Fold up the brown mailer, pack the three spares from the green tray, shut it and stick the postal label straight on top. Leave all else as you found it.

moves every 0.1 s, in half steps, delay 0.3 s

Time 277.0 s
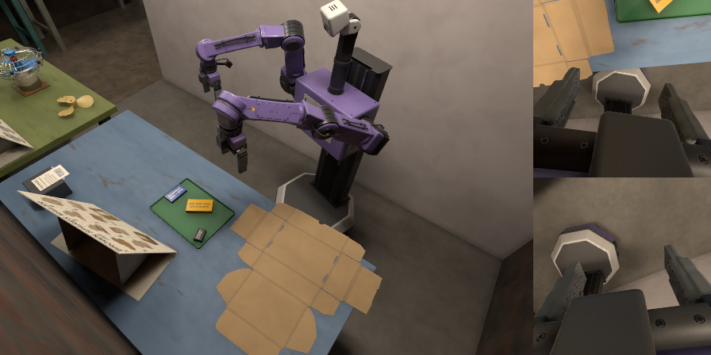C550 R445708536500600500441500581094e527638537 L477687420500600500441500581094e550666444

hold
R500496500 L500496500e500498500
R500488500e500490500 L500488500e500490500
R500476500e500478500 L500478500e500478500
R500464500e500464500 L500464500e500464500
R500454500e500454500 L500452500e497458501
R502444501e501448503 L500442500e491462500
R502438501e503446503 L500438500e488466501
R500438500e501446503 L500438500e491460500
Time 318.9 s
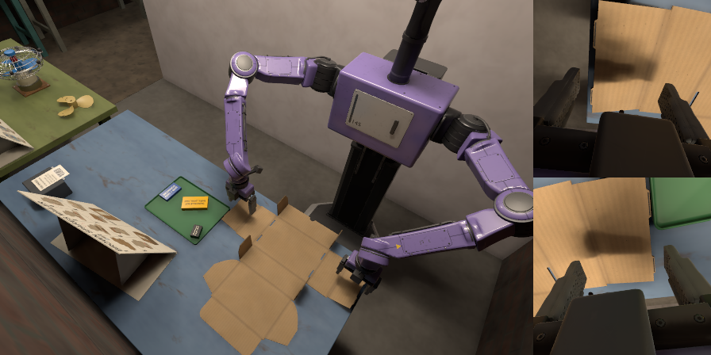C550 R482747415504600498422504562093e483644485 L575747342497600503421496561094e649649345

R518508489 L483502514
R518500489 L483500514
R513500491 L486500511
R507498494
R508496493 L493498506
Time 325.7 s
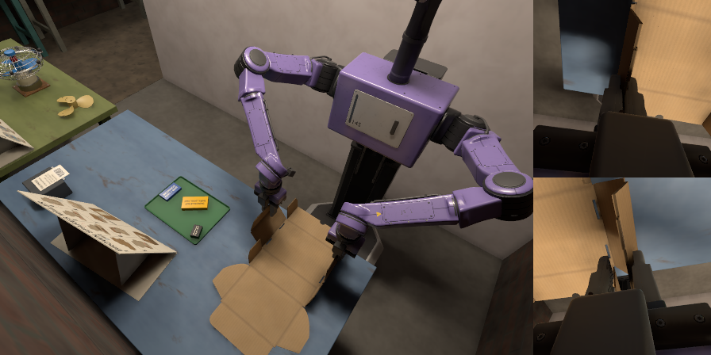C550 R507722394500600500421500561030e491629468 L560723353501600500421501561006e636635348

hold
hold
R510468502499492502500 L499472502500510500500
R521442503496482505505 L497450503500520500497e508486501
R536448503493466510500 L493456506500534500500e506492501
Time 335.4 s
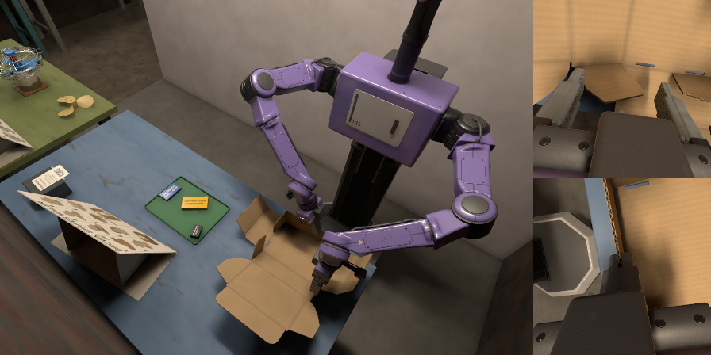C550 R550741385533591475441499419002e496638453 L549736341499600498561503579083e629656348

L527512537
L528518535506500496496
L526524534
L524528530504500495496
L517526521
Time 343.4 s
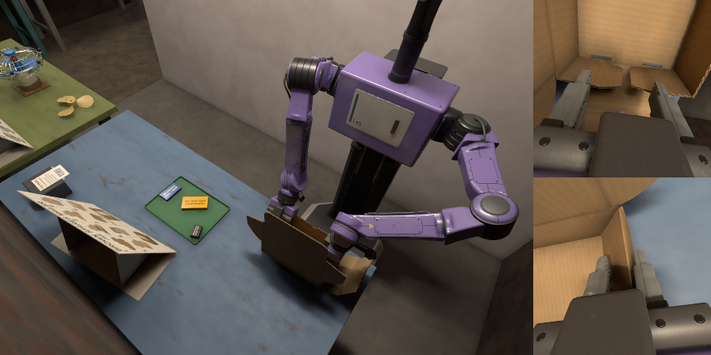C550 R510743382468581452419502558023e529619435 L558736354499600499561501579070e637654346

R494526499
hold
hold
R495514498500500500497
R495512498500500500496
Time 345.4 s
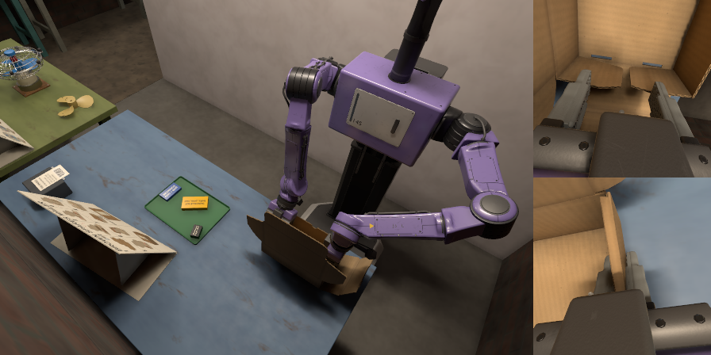C550 R509748383467582454419500558012e528623433 L558736354499600499561501579070e637654346

R498532495497500501510
R498532495497500501508
hold
hold
hold
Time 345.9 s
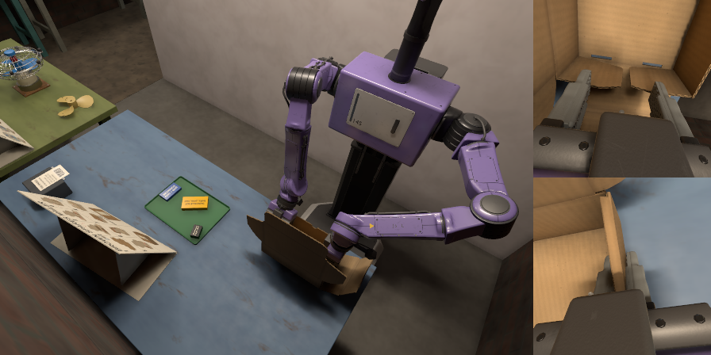C550 R509749383467583454419500558021e527624433 L558736354499600499561501579070e637654346

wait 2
R494518493
R494510493495500506492
R494508493
hold
R494508493494500504500
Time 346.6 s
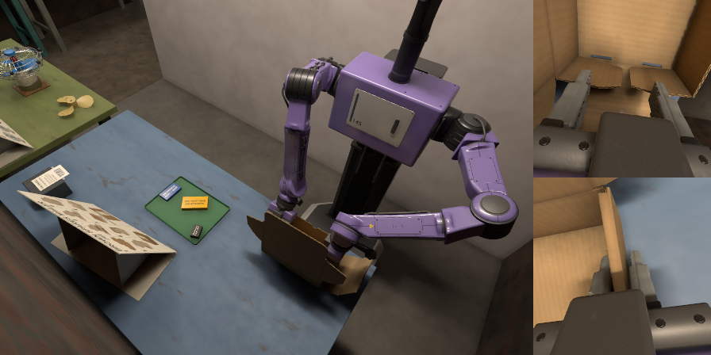C550 R509750384468584455419501558020e527624433 L558736354499600499561501579070e637654346

hold
hold
hold
L503470499502494501500
L507430499503488503495e533466495
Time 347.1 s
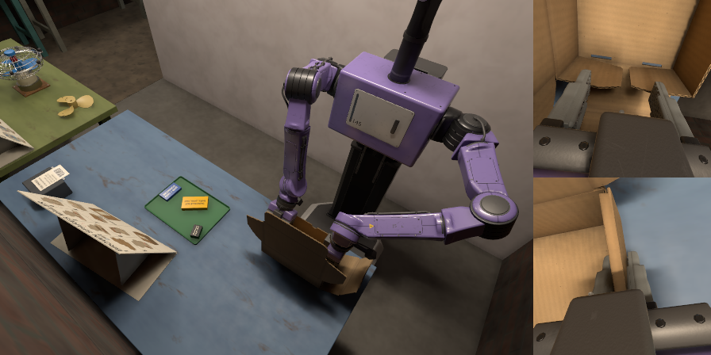C550 R509749384469584455419501558015e527624433 L558736354500600499561501579070e637654346

L516412499506472511500e558460493
L526430501508458517495e575472495
L532456501510450522500e585484497
L533468500509446524496e590494501
L533476500511446525500
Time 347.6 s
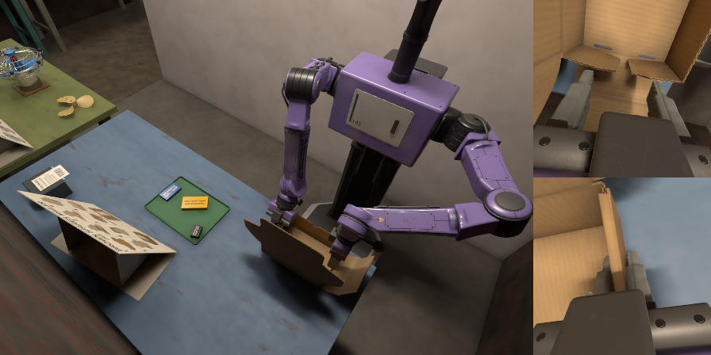C550 R509749384468583455419501558014e528624433 L561724354493600501549502587061e645648345

L532478497511446525496
L533480495511446525500
L533482491509446524500
L532488484510446522500
L530494476510446522500
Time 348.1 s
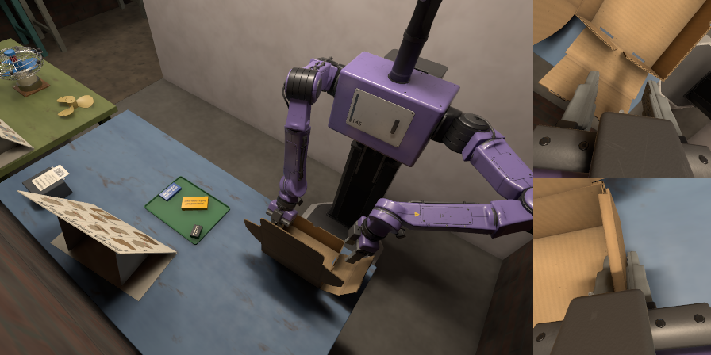C550 R509749384468583455419500558014e528623433 L569717354473596501507501600053e666647346

L530504463509446524500
L529512451509446524500
L531520442509446524500
L530522439509446524500
L531522437509446524500
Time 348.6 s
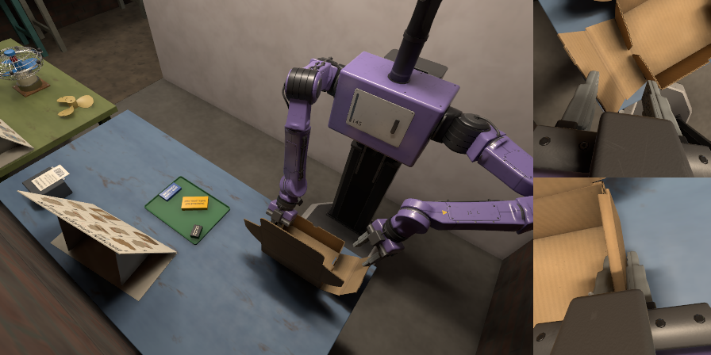C550 R509749384468583455419500558014e528623433 L577716348456590493465491593053e682649352

L531522437509446524503
L531528437509446524500
L529538441507448523500
L518570455505460518500
L508594473503474512500e486524492
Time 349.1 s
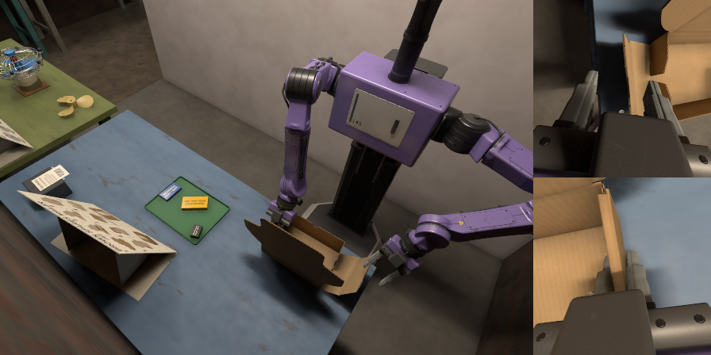C550 R509749384468583455419500558014e528623433 L584720334446581478433475570056e693653358

L500580489e483526490
Le494514495
hold
L496502498500500500500
hold
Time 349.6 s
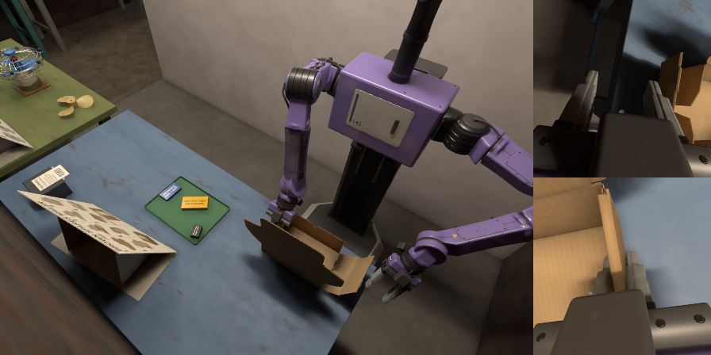C550 R509749383468583455419500558014e528623433 L587735328444577469423466554056e692657358

L491502500500500500504
L468492518
L439482538500500500505
L419472553
L413470557501500498505
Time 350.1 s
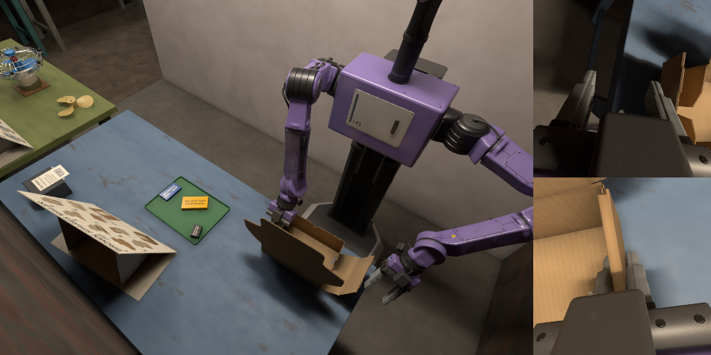C550 R509749383468583455419500558014e528624433 L585735329444577469423466554060e691657357

L412472559
L413482557e416506466
L421498554497500497500e414516472
L428516547494500493492
L441530537491500487500
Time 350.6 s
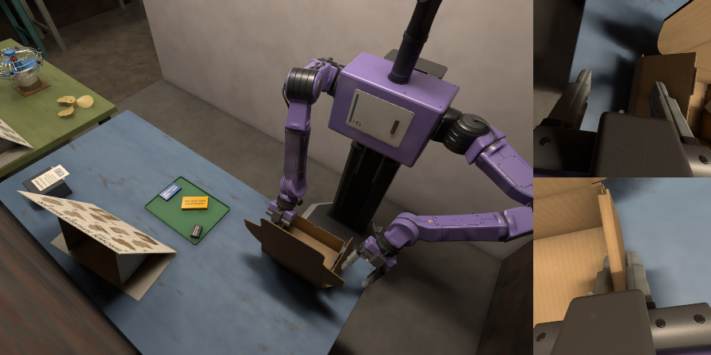C550 R509749383468583455419500558014e528623433 L566728342444577469423466554070e675657349

L454540529489502482488
L466544522486502478500
L478550514486502478491
L494552504485500476500
L507550494484500473488
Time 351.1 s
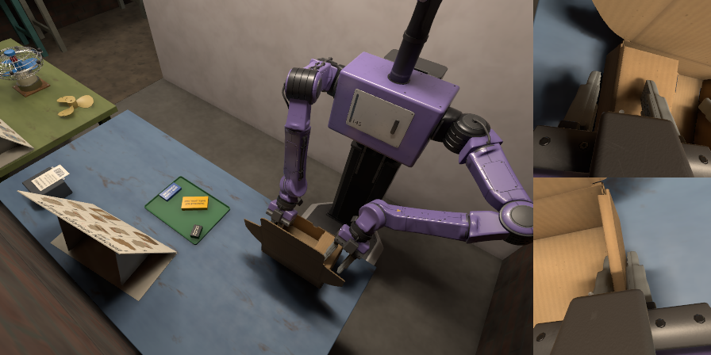C550 R509749383468583455419500558014e528624433 L554734351452580463420479557049e654661345

L511546490486500478500
L508546493491500485489
L507540490495500491500
L505542494e496524505
L505540494e500524504
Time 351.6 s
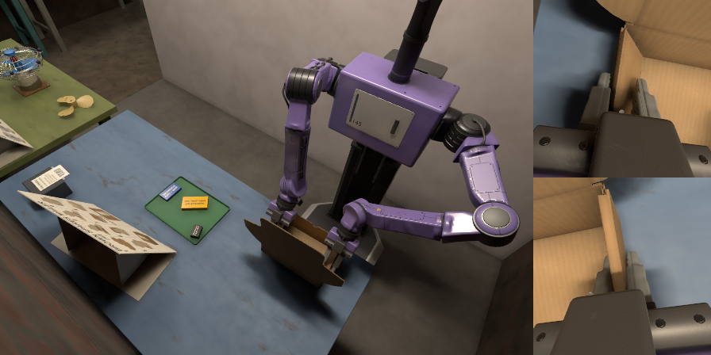C550 R509749383467583455419500558014e528624433 L555743351465581453419498558021e644664346

L503536493503500499497e500520504
L501524494
L502516495501500498500
R498512495 L502514495501500498491
L501514494501500498491
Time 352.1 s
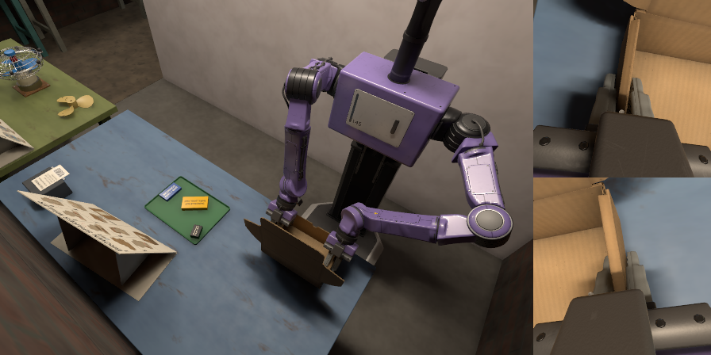C550 R509749383467583454419500558014e528624433 L555748351466582453418500558018e643667347

L499514497501500498493
L499514497498500499493
L497516497500500500494
L497518497
L497522497
